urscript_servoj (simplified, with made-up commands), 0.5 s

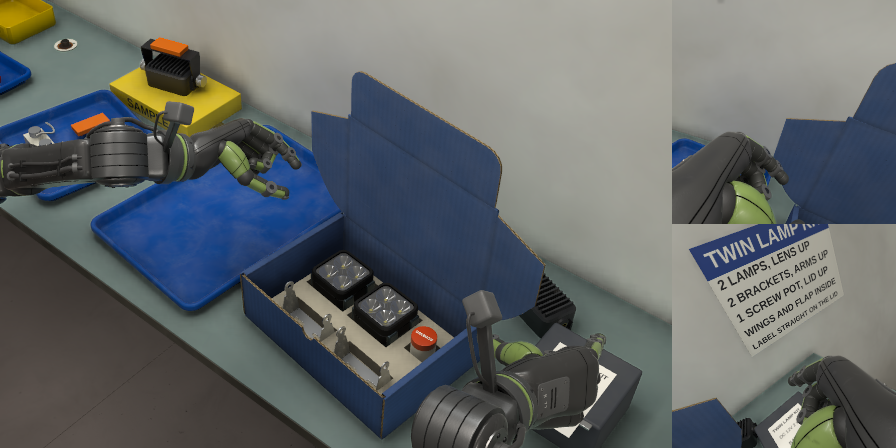R joints 46 34 -28 98 38 -57 83, 646 -160 201, 42 74 -52, 88 -48 3, 72, tips 15 -12 123, 15 106 124, 6 43 74, -10 40 66, -21 39 59. L joints 28 51 -27 131 12 -74 114, 528 232 175, 67 -49 -56, -65 -76 -11, 23, tips 15 -20 124, 15 -74 126, 6 -43 74, -10 -40 66, -22 -39 60. Torso joints 357. Base. Camera 185 -591 913, 33 65 -68, 89 -45 1
right: servoj([0.8040, 0.5935, -0.4897, 1.7139, 0.6661, -0.9911, 1.4415])
right: rq_move(65)
right: set_thumb([0.015, -0.012, 0.123])
right: set_index([0.015, 0.106, 0.124])
right: set_middle([0.006, 0.043, 0.074])
right: set_ring([-0.010, 0.040, 0.066])
right: set_little([-0.021, 0.039, 0.059])
left: servoj([0.4808, 0.8834, -0.4690, 2.2849, 0.2123, -1.3002, 1.9962])
left: rq_move(193)
left: set_thumb([0.015, -0.020, 0.124])
left: set_index([0.015, -0.074, 0.126])
left: set_middle([0.006, -0.043, 0.074])
left: set_ring([-0.010, -0.040, 0.066])
left: set_little([-0.022, -0.039, 0.060])
set_torso([0.357])
set_base([0.000, 0.000, 0.0000])

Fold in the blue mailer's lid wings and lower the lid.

right: servoj([0.8489, 0.4557, -0.5389, 1.5448, 0.6763, -0.8291, 1.3492])
right: set_index([0.015, 0.105, 0.123])
right: set_ring([-0.010, 0.040, 0.065])
left: servoj([0.4468, 0.9130, -0.3581, 2.1528, 0.2131, -1.1658, 2.0855])
left: rq_move(192)
left: set_index([0.015, -0.073, 0.125])
left: set_ring([-0.010, -0.041, 0.065])
left: set_little([-0.021, -0.039, 0.060])
set_torso([0.356])
set_base([0.000, 0.000, -0.0001])
